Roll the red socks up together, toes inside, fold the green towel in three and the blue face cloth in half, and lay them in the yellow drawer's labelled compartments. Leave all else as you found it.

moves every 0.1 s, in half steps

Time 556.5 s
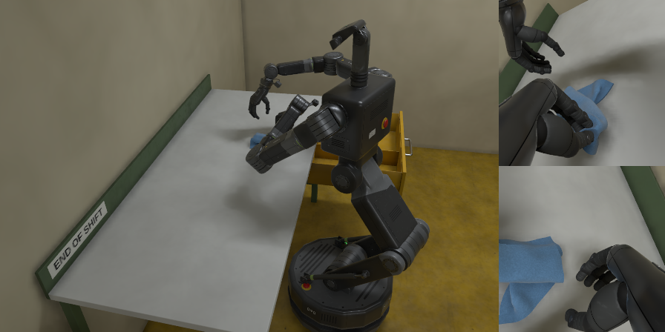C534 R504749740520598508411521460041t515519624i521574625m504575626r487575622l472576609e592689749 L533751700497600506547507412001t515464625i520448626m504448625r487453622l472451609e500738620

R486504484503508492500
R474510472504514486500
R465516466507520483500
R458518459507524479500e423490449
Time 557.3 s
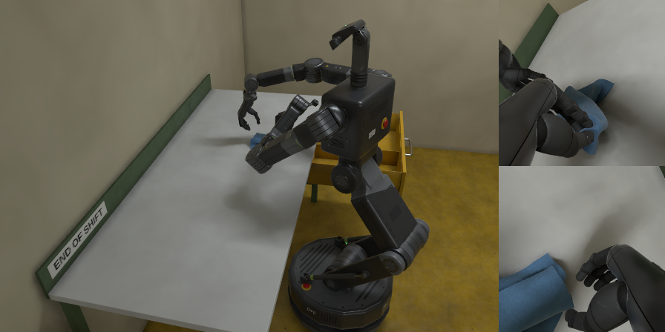C534 R491758727547588505413548489041t515519624i521574625m504575626r487575622l472576609e567689731 L532751700497600506547507412001t515464625i520448626m504448625r487453622l472451609e500738620

R485548477504516485500
R492538485504512488500
R496526489501508492500
hold
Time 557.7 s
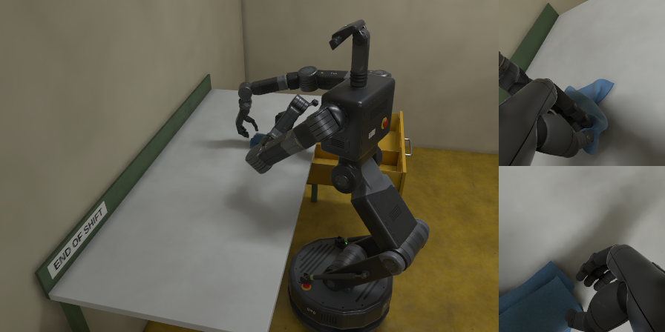C534 R489765724555584503416555496041t515519624i521574625m504575626r487575622l472576609e559695720 L532751700497600506547507412001t515464625i520448626m504448625r487453622l472451609e500738620

R502502498
hold
hold
hold
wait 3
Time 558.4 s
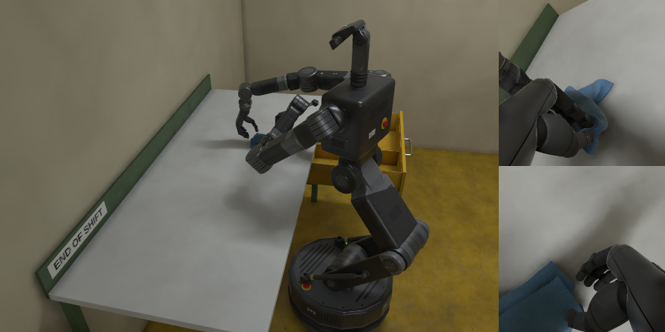C534 R489766724554584503416555496041t515519624i521574625m504575626r487575622l472576609e559696719 L532751700497600506547507412001t515464625i520448626m504448625r487453622l472451609e500738620

R504496501
hold
hold
hold
R503500505500500502500t500498500i500503500m500503499r500503500l500503500
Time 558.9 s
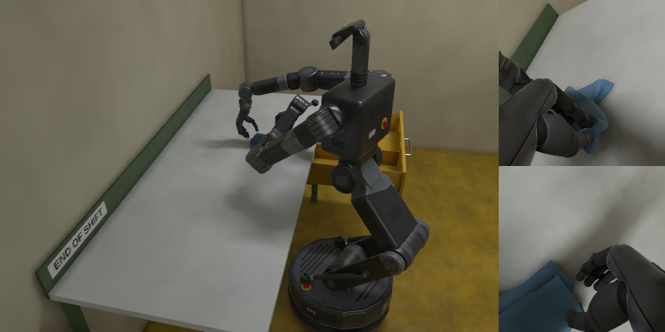C534 R490765724554584503416555496041t515519624i521574625m504575626r487575622l472576609e559695720 L532751700497600506547507412001t515464625i520448626m504448625r487453622l472451609e500738620

R506502511
R511508522499500504500m500502500l500503500e515516519
R514514525499500506500
R519520521
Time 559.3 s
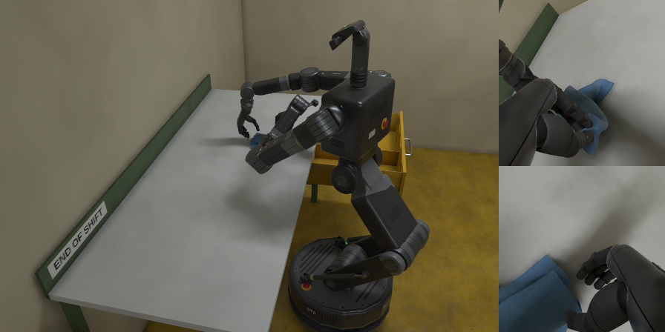C534 R491768728552585502415552496045t514517624i521577625m504577625r487578622l472580609e562698723 L532751700497600506547507412001t515464625i520448626m504448625r487453622l472451609e500738620

R519518509500500498500
R522514499501500494500
R527506496500500490500
R531500495500500486500
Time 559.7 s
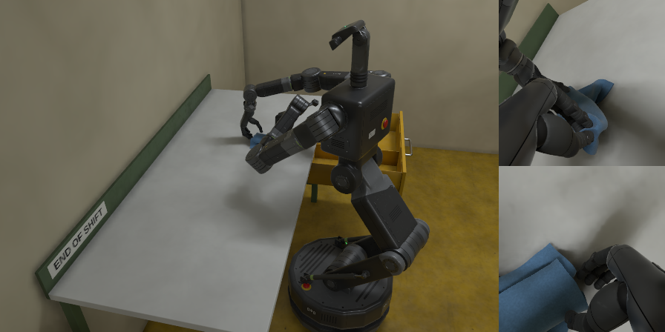C534 R495771729555583502417555496045t514517624i521577625m504577625r487578622l472580609e564699726 L532751700497600506547507412001t515464625i520448626m504448625r487453622l472451609e500738620

R532498493500500486500
R530492493502500486500
R526486492502500488500
R517480493500500490500
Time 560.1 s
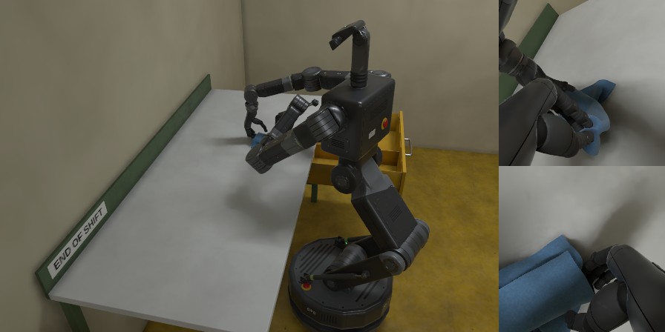C534 R501770728563578503422563496045t514517624i521577625m504577625r487578622l472580609e565698727 L533751700497600506547507412001t515464625i520448626m504448625r487453622l472451609e500738620

R511474494499500492500
R504472490501500494500
R501474484501500496500
R499480480
